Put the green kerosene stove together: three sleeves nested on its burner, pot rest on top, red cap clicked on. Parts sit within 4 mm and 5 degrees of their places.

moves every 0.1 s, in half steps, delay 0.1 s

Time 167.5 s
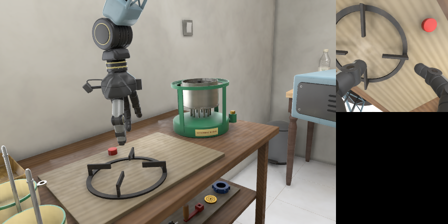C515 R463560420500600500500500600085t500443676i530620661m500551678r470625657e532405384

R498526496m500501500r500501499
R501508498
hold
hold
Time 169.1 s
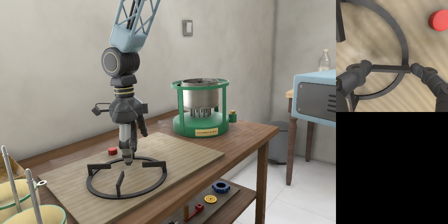C515 R466576424500600500503500600064t500454676i530625657m500542678r470623658e526414390

Rt500525494i500493506m500461488r500495504
Rt500532491i500491507m500453482r500493506
Ri500491507r500494505
Rt500535490i500494504m500451481r500495504
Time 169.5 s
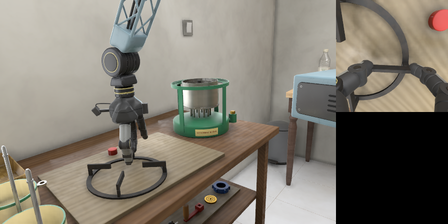C515 R466576424500600500503500600060t500456676i530616664m500539678r470615665e526414390

Ri500497502r500495503
Rm500451480
hold
hold
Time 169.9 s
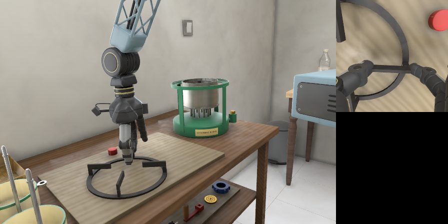C515 R466576424500600500503500600060t500456675i530606672m500540678r470606672e526414390

R500496500i500502498r500504497
hold
R500496500
hold
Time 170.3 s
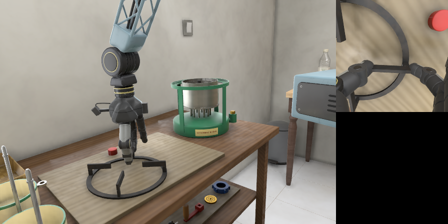C515 R466576424500600500503500600060t500456676i530602674m500540678r470602674e526413389

hold
R500478500
R503454502
R508428513
R519410526
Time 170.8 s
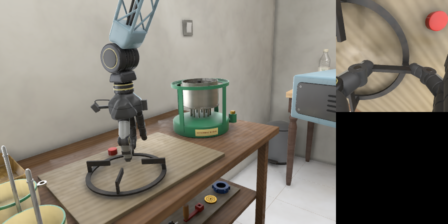C515 R466572424500600500503500600060t500456676i530602674m500539677r470602674e528411388

R526404543
R537408556
R541416566498498499500
R543422570
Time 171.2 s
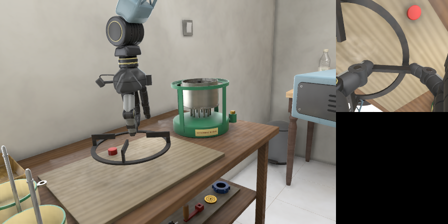C515 R471554432499600501503499600060t500456676i530602674m500539677r470602674e538400389

R545426571
R545428574
R547432578
R549436579
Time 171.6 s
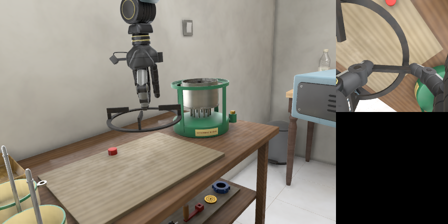C515 R480538447500600501502499600060t500456676i530602674m500539677r470602674e549392393

R551438580498498499500
R552440582
R553444584
R554450586497500500500
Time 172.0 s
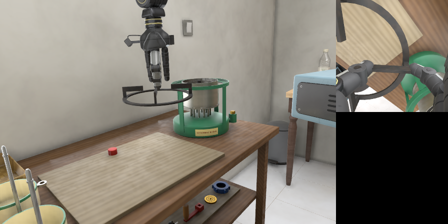C515 R491526464500600501501499600060t500456676i530602674m500539677r470602674e558388398

R555458588497498500500
R557466589
R558474591
R560480592
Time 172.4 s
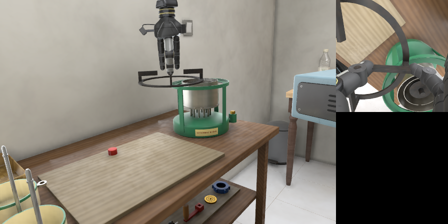C515 R502517482500600501500499600060t500456676i530602674m500539677r470602674e565387405

R559484593e509516543
R560490595498498499500
R561496593
R563504591
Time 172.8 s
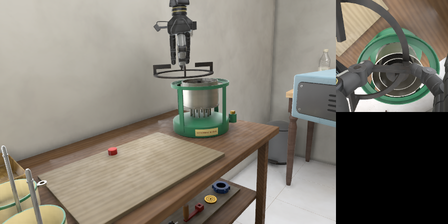C515 R514514501500600500499500600060t500456676i530602674m500539677r470602674e567390414

R560514587
R553520577
R543522557
R529520538
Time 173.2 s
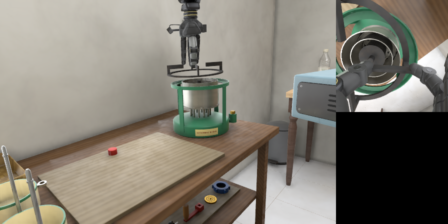C515 R527517519500600500499500600060t500456676i530602674m500540677r470602674e570395425

R514510518
hold
R501498498
hold
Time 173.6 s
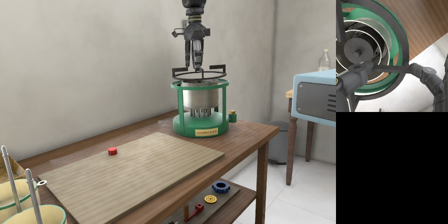C515 R531520524500600500499500600060t500456676i530602674m500540677r470602674e571398429

hold
R501496498497500500500
R501506498496500499500
R504522498494500498500
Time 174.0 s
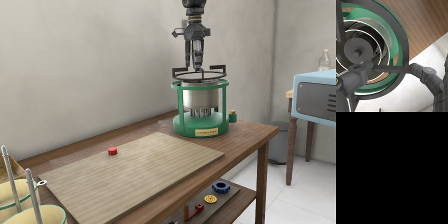C515 R531520524500600501499499600060t500456676i530602674m500540677r470602674e571398429

R504534498492500497500
R503532500
R501524498
R500522500
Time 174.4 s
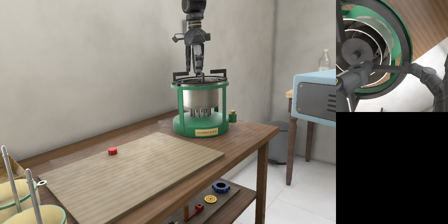C515 R531526524501600497499503600060t500456676i530602674m500540677r470602674e569401432

R500514500
hold
R501500498
hold
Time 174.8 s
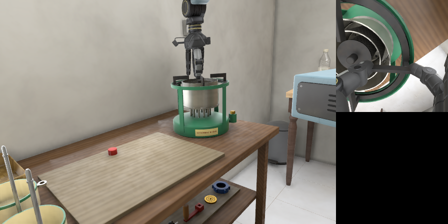C515 R531529524501600498499502600060t500456676i530602674m500539677r470602674e569402433

hold
R500502500498500499500t500518497i500503498m500474494r500503498
R500500500t500501500i500501500m500499500r500501500
Rt500499500m500500501
Rm500500501r500501499
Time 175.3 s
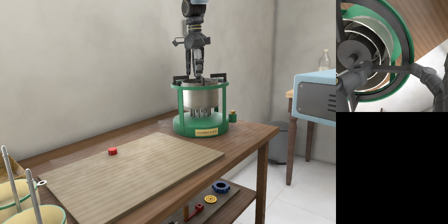C515 R531529524502600498499502600061t500456676i530601675m500540678r470601675e568402432

Rt500499500m500499500
Rm500500499
Rt500496500i500505497m500505499r500506497
Rt500493500i500513491m500508500r500514491
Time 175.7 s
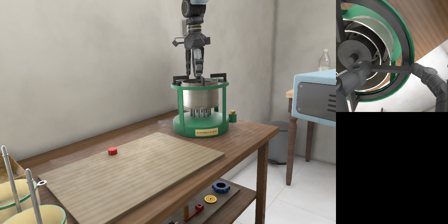C515 R531529524502600497499503600066t500453676i530602674m500543678r470602674e568402433

Rt500494500i500515489m500506500r500517488
Rt500498500i500510493m500503500r500514490
Ri500511491r500509492
Ri500508493r500506495
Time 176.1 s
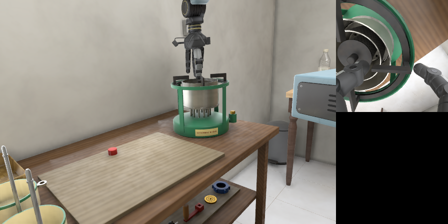C515 R531529524502600497499503600077t500448676i530617664m500549678r470619662e568402433

Rr500505496
Ri500503497
hold
Ri500501499
R500490500t500504500m500496500
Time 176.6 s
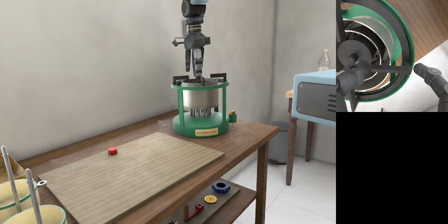C515 R531529524502600497499503600077t500449676i530624657m500549678r470624658e568402433

R500470500t500507500m500493500r500501499
R495442494500502500500t500510500m500490500
R483418486501508498500t500511500m500489500
R464416472501516496500t500503500m500496500r500501499
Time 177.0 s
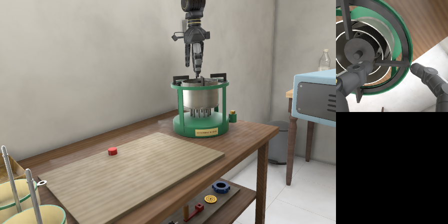C515 R530521523502600497500503600062t500456676i530624657m500541678r470623658e569400431

R439428451500522493500t500513498i500496504m500481496r500499501
R422454437499526492500t500502500i500501500m500498500r500502498
R412472430499530492500t500504500m500499501r500502498
R411490429497532490500
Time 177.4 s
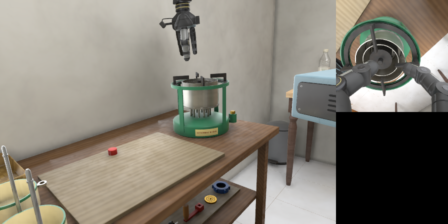C515 R518508513506600497517502599044t500464675i530624657m500531677r470623659e565395421

R409504428497534490500r500503497
R411516429497536490500r500503497
R415522430497538490500
R422530434495538489500
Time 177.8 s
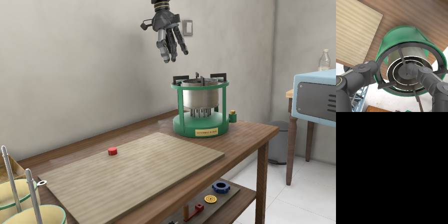C515 R499509498511599493542502591046t500464676i530623658m500533678r470622659e554398414

R423534435494536491500
R427538438493536493500
R431540438493538493500
R433544440493538493500
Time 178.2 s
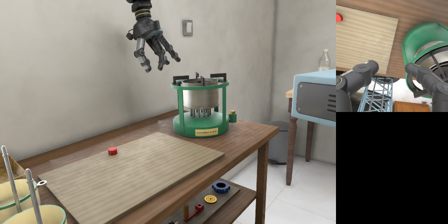C515 R484516484515598486565501576046t500464676i530623658m500533678r470622659e543406411

R434550441493538493500
R436554442492538494500
R439556441492538494500
R439560441491538496500e459548493
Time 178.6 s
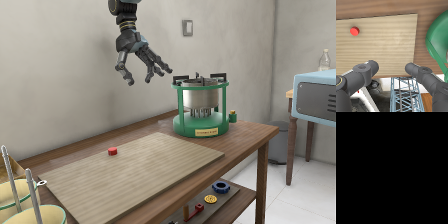C515 R470527472515596477583500556046t500464676i530623658m500533678r470622659e533415409

R441566441491536496500
R443574439492536497500
R446580442491536499500
R450584442491534499500
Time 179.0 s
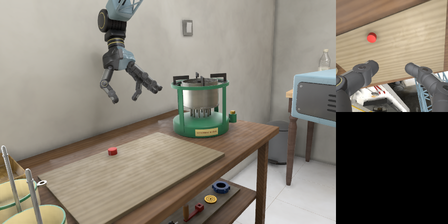C515 R457541459511594467595500532046t500464676i530623658m500533678r470622659e525425408

R454588447491532499500
R462592453493528500500
R471594462494526501500
R480586473494520501500
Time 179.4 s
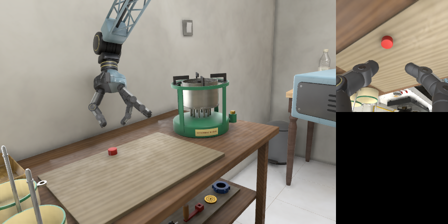C515 R448560448505592460599499510046t500464676i530623658m500533678r470622659e519436408

R490566486496514502500
R498540496
R501516498
hold
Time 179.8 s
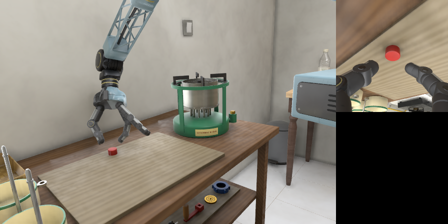C515 R446572445501591458600500502046t500464676i530623658m500533678r470622659e516444409

hold
R502498501500502500500
hold
R502500501500500500500
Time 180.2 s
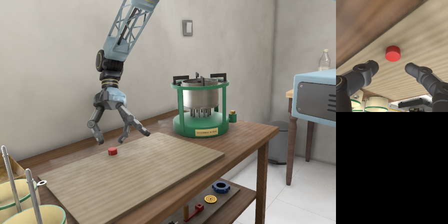C515 R446572445500591458600500501046t500464676i530623658m500533678r470622659e516444409

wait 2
R502510497
R502522494
R502530494
R502530497t500501500m500498500r500503497
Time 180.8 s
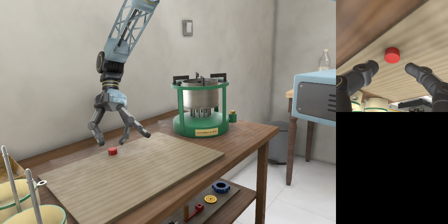C515 R446574445501591458600500501046t500464676i530623658m500533678r470622659e516445409

R503524500t500505500m500495500
R500520500t500508500m500492500
R500510500t500511500m500490500r500503497
Rt500502500i500501499m500496499r500503498
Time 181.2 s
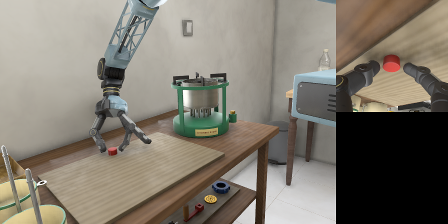C515 R447580444501591458600500501037t500468676i530623658m500529678r470622660e515448410

Rt500506498i500498502m500491497r500500499
R500500500t500507498i500494505m500487496r500495504
Rt500508498i500491507m500489497r500492506
Ri500491507r500492506
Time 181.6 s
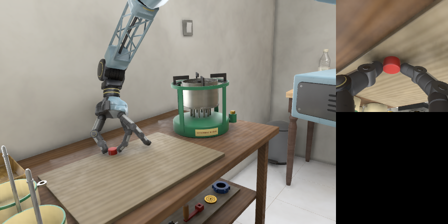C515 R447580444500591458600500501027t500473675i530620661m500523677r470621660e515448410

Ri500494504m500489497r500492506
Ri500497502r500492505
Rr500492505
Rt500508498m500488496r500492505
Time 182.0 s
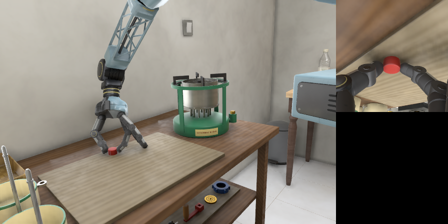C515 R447580444501591458600500501026t500473675i530608670m500523678r470610668e515448410

R500498500m500487496r500492505
R500480500t500509497m500486495r500492504
R503458500499502502500r500494503
R515430503500508500500i500501499r500495502e518442486
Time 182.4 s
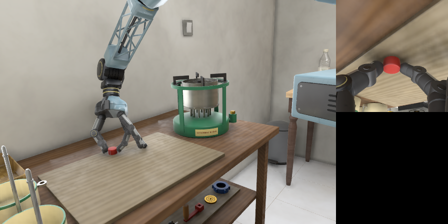C515 R447579444501591458600500501026t500473675i530606671m500523678r470601674e515447410

R533414506500512500500e527422483
R552406510500516500500t500508498m500488496r500497501e539408483
R571414514500518500500t500507498m500489497
R586424514500522500500t500508498m500488496
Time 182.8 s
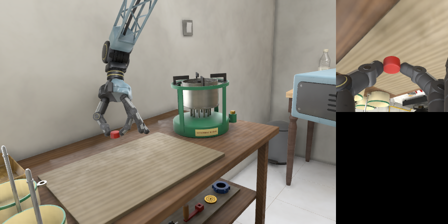C515 R452563445497591458600500493026t500474675i530603674m500523678r470596676e520432407

R592432512498524499500t500509497m500486495
R597438513498524499500
R600446512498524499500
R605452508500526497500
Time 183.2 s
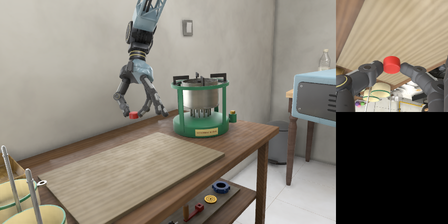C515 R471548448489591459597501476026t500474675i530602674m500523678r470595676e533413405

R607456508500528497500
R609458506498530499500
R609462506498530499500e563440481
R610466507500530497500
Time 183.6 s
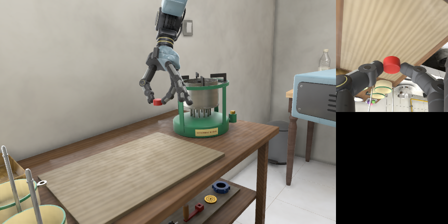C515 R492539450481591462590501457026t500474675i530602674m500523678r470595676e547397402

R610470505500530497500
R611474506498532499500
R613476507498532499500t500508498m500488496
R612480509501532498500t500509498m500486496
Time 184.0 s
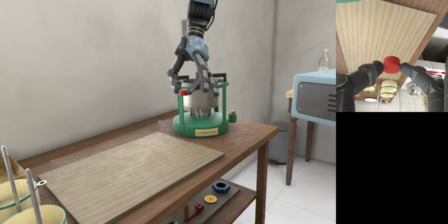C515 R515532451473590467578501438026t500474675i530602674m500523678r470595676e561386399

R610484512501532498500t500508498m500487496
R612488519500532497500t500509497m500486495
R610494525498532499500t500506498m500490497
R606500534498532499500t500507498m500489496
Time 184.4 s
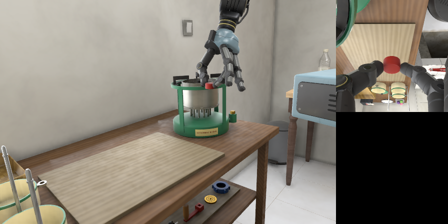C515 R538529454466591475561501421026t500474675i530602674m500523678r470595676e575378397

R603506542498530499500t500506498m500490497e524500522
R594516557500530497500t500503499i500506496m500494498r500501500e509510536
R583524569501530498500i500508495r500504498e498520550
R571532580501528498500i500509494r500505498
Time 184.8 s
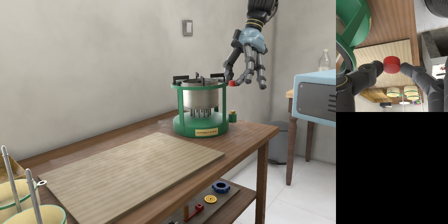C515 R559530463461590482542500409027t500473675i530602674m500524678r470595676e581378402

R556538587500528500500r500505498
R541544593501526498500t500504499m500493498
R530550595501526498500t500505499i500503498m500492498r500499500
R517556593501524498500t500506498i500502499m500490497r500497501
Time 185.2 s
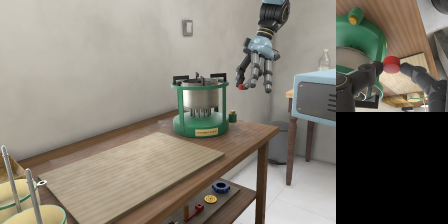C515 R572537480459590490523500403027t500473675i530608670m500524678r470601674e578386417

R504562591500522500500t500508498i500501499m500489497r500496502
R489568581503518500500m500487496
R478570565503516500500t500509497i500499501m500486495r500497501
R472558539503512500500i500496502r500498501
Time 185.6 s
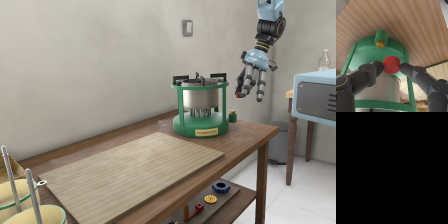C515 R573550499458591496508499400026t500474675i530608670m500523678r470597675e574399433

R473542520503508500500e479532519
R482520504e487514505
R493506500502502501500t500507498i500496502m500488496r500499500e493504500
Rt500504499i500495503m500493498
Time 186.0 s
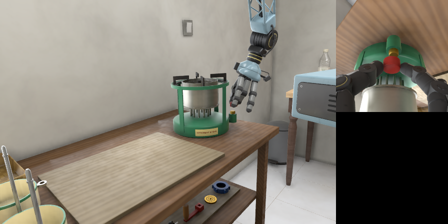C515 R569560505458591499502499400026t500474675i530604672m500523678r470595676e570406438

Rt500503499i500496502m500494498r500503499
R498500499i500499500r500505498
Ri500501499r500506497
R498506499
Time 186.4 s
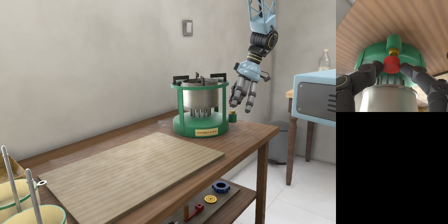C515 R569560505458591499501500400027t500473675i530600674m500524678r470597675e570406438

R496520495
R495528494
R496526495
R500522497i500502499r500501499
